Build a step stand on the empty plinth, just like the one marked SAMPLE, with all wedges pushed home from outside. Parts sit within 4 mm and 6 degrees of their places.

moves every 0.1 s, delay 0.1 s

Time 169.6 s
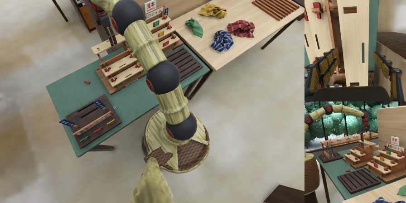C569 R423673434500600499443500582093e478576348

R501499500
R501499500
hold
hold
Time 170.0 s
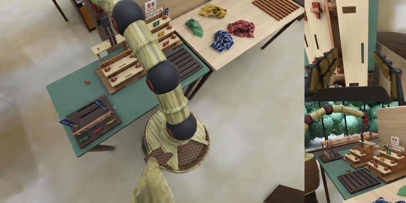C569 R423673434500600500443500582093e478576348

hold
R502502498
R502506498
R502511498
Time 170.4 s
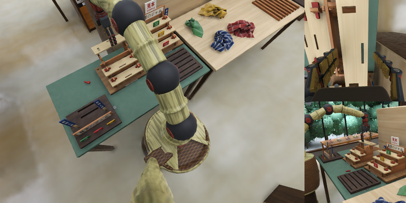C569 R423674434500600500443500582093e478576348

R501513499
R501512499
R501509499
hold
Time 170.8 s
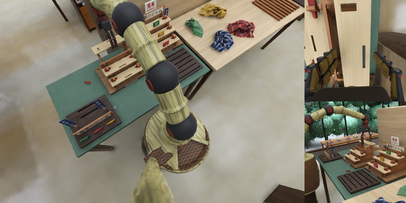C569 R423680433500600499443500582093e478578349

R502500499
hold
R502498500500500500466
hold
hold
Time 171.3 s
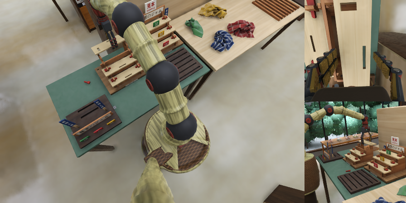C569 R423680434500600500443500582093e478579349

hold
hold
hold
hold
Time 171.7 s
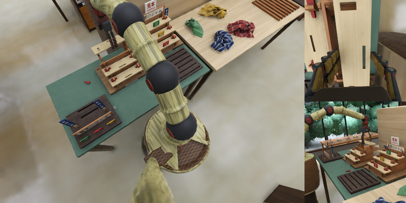C569 R423680434500600500443500582075e478579349

hold
hold
R501499499
hold
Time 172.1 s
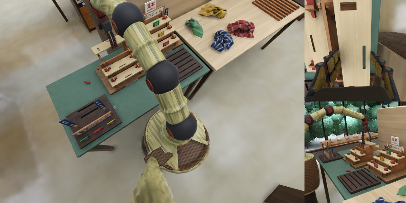C569 R423680434500600499443500582072e478579349

hold
R502491499500503501500
R502484498500508501500
R502480496501519500500
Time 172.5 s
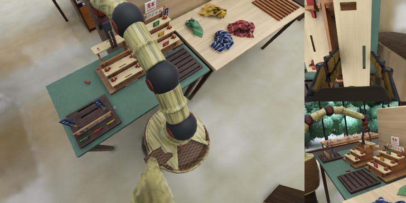C569 R423680433499600499444500583071e478579349

R503484494500530499500
R503490492500538500500
R503493493500543500500
R504495493500545500500
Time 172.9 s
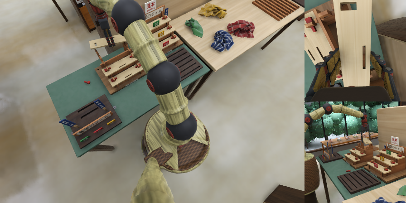C569 R423674432499600500478500598071e479574347

R504497492499545500500
R504498491499545500500
R503497492500545500500
R504498492500545500500
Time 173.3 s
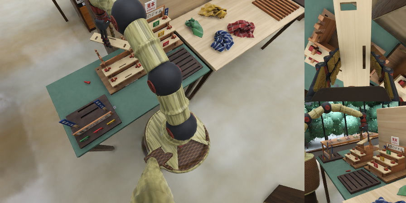C569 R424674428500600500547500588071e480571344

R504498492500545500500
R504497492500545500500
R504498492499546500500
R503498492500546500500
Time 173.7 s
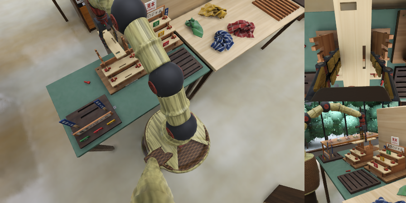C569 R425674426500600500590500543071e480569342

R503498492500546500500
R503498492500545500500
R504499492500545501500
R504499493500545501500
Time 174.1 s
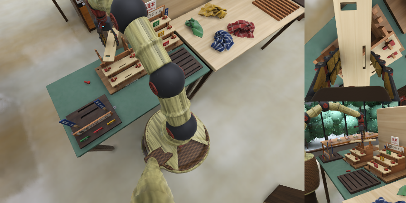C569 R426674423501600500599499488071e481567341

R504501492500544500500
R504504492499539500500
R502506494500533500500
R502507496500524500500
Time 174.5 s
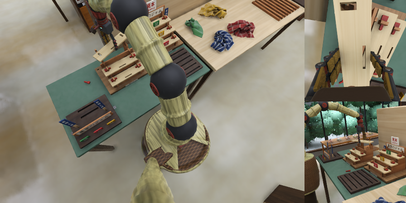C569 R427675420500600500572500430071e481566339

R502508497500515500500
R502505498500507500500
R502501499
hold
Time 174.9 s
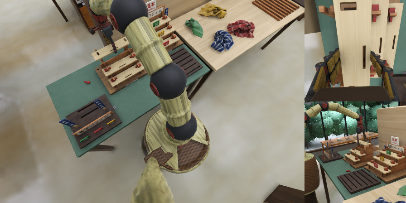C569 R427679419501600500557499418071e481566339

hold
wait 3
R502497499
hold
hold
